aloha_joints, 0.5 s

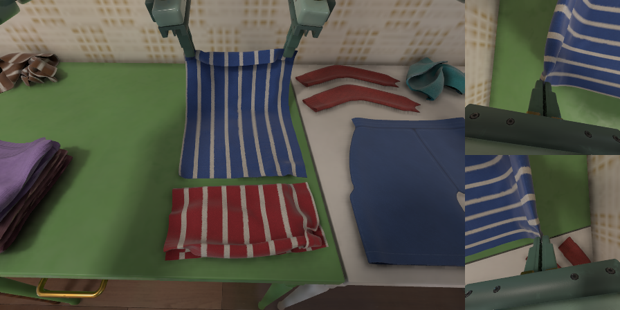R joints 127 16 -98 55 -109 97 -81, 732 -125 942, 27 10 -96, 96 -1 27, 2. L joints 126 13 -96 54 -110 97 -79, 731 96 944, 27 -12 -95, -96 -1 -28, 2. Torso joints 136. Base. Head 0 50. Camera 244 0 1159, 64 0 -77, 0 -100 0
[2.207, 0.228, -1.679, 0.937, -1.928, 1.701, -1.385, 0.02, 2.220, 0.287, -1.710, 0.967, -1.909, 1.697, -1.414, 0.02, 0.136, 0.000, 0.000, 0.000, 0.001, 0.873]

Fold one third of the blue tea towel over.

[2.150, 0.240, -1.680, 0.965, -1.943, 1.638, -1.342, 0.00, 2.160, 0.287, -1.710, 0.969, -1.921, 1.634, -1.385, 0.00, 0.136, 0.000, 0.000, 0.000, 0.001, 0.872]
